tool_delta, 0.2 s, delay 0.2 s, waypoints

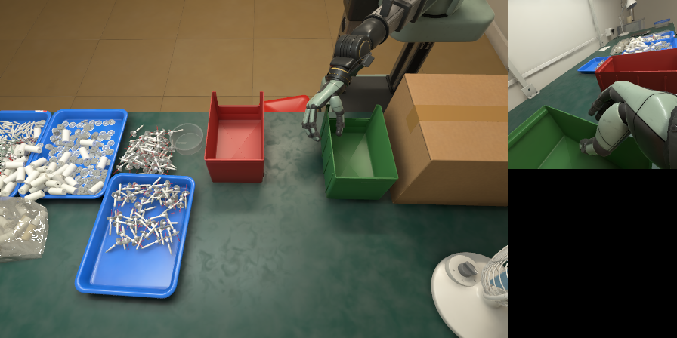R 188 650 494, 19 64 -74, -97 0 -25, 44, tips 15 18 124, 21 76 126, 4 76 125, -12 76 121. Camera 759, -1 86 51, 100 1 0

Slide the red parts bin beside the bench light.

R521531431492502510501t500500500i500500500m500500500r500500500
